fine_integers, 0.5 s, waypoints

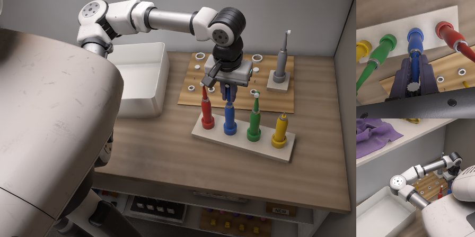R 563 -213 189, 0 0 -100, 0 100 0, 12. Base. Camera 52 -391 800, 51 36 -78, 40 -90 -16
56333,-21298,18925,-2,-31387,33,1189,0,0,0

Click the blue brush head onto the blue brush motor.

56344,-21313,17694,-5,-31400,57,0,9,-2,0
